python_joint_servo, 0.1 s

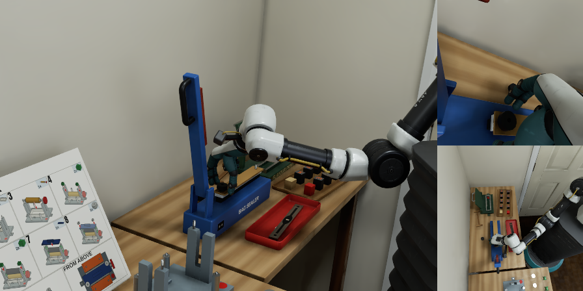R joints 24 0 79 -31 -83 57, 532 -314 106, -1 0 -100, 53 -85 -1, 53, tips 15 13 125, 24 81 125, 6 80 125, -10 41 63, -21 39 58. Torso joints 452. Base. Camera 716 1133 748, -11 -93 -34, -99 9 7
arm.servo_j([0.410, -0.006, 1.388, -0.550, -1.449, 0.987])
arm.gripper.move(0.053)
arm.move_thumb(0.015, 0.013, 0.125)
arm.move_index(0.024, 0.081, 0.125)
arm.move_middle(0.006, 0.080, 0.125)
arm.move_ring(-0.010, 0.041, 0.063)
arm.move_little(-0.021, 0.039, 0.058)
torso.move(0.452)
base.move(0.000, 0.000, 0.000)

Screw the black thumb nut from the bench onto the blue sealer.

arm.servo_j([0.421, 0.006, 1.424, -0.525, -1.476, 0.938])
arm.move_thumb(0.015, 0.013, 0.124)
arm.move_index(0.023, 0.081, 0.125)
arm.move_ring(-0.010, 0.041, 0.065)
arm.move_little(-0.021, 0.039, 0.059)
